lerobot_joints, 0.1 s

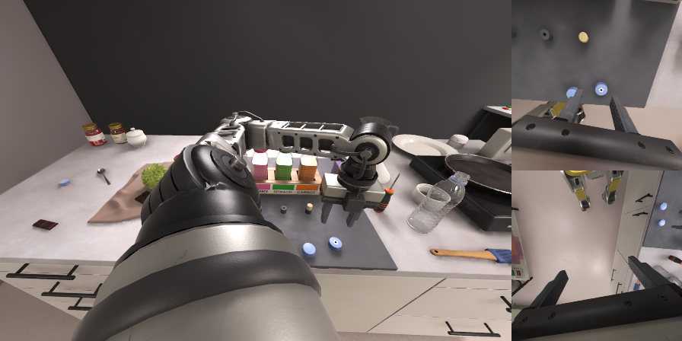R joints 136 26 -96 97 -47 100 -107, 340 -72 380, 0 0 -100, 0 100 0, 110. L joints 47 72 -45 128 -98 100 114, 335 295 105, 0 0 -100, 90 -45 0, 50. Torso joints 475. Base. Head 74 37. Camera 65 83 463, 22 77 -60, 96 -28 0
{"right_j1.pos": 136.5, "right_j2.pos": 26.2, "right_j3.pos": -95.7, "right_j4.pos": 97.1, "right_j5.pos": -46.7, "right_j6.pos": 99.6, "right_j7.pos": -107.5, "right_grip.pos": 100, "left_j1.pos": 46.6, "left_j2.pos": 71.7, "left_j3.pos": -44.9, "left_j4.pos": 127.7, "left_j5.pos": -98.0, "left_j6.pos": 100.0, "left_j7.pos": 113.7, "left_grip.pos": 46, "t1.pos": 475.3, "forward.pos": 0.0, "left.pos": 0.0, "turn_left.pos": 0.0, "pan.pos": 73.8, "tilt.pos": 36.8}

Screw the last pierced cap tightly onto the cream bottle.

{"right_j1.pos": 136.5, "right_j2.pos": 26.2, "right_j3.pos": -95.7, "right_j4.pos": 97.1, "right_j5.pos": -46.7, "right_j6.pos": 99.6, "right_j7.pos": -107.5, "right_grip.pos": 100, "left_j1.pos": 42.8, "left_j2.pos": 67.3, "left_j3.pos": -47.9, "left_j4.pos": 126.1, "left_j5.pos": -105.0, "left_j6.pos": 97.3, "left_j7.pos": 122.9, "left_grip.pos": 46, "t1.pos": 475.1, "forward.pos": 0.1, "left.pos": 0.0, "turn_left.pos": 0.0, "pan.pos": 73.6, "tilt.pos": 36.8}
